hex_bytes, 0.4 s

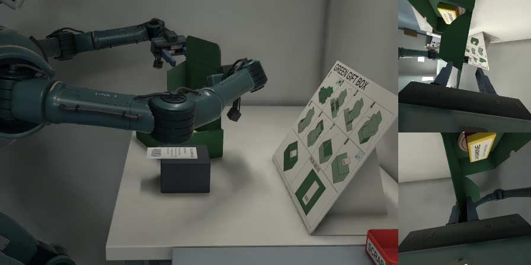R 36 313 1364, -42 35 84, -89 3 -46, 11. L -44 272 1549, 44 32 -84, 89 -6 45, 55. Base. Camera 487, 1 30 95, 100 -2 0

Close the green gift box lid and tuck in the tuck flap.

800800800800800800F004799C78027FC77E80D79A800800800
